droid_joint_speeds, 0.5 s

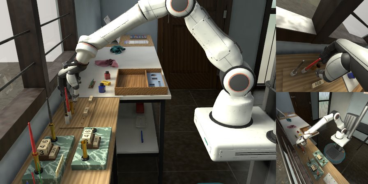R joints 13 34 87 -42 34 43, 761 -208 100, 0 0 -100, 77 -64 0, 31, tips 21 40 176, 34 92 178, 9 93 178, -14 57 94, -30 55 85. Torso joints 478. Base. Camera 458 903 592, -2 -92 -39, -100 2 -1

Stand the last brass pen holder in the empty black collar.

[0.00, 0.03, 0.02, -0.04, -0.05, 0.07, 0.77, 0.000, 0.000, 0.000, 0.000, 0.000, 0.000, 0.000, 0.000, 0.000, 0.000, 0.000, 0.000, 0.000, 0.000, 0.000, 0.000, 0.000, 0.000, 0.000]
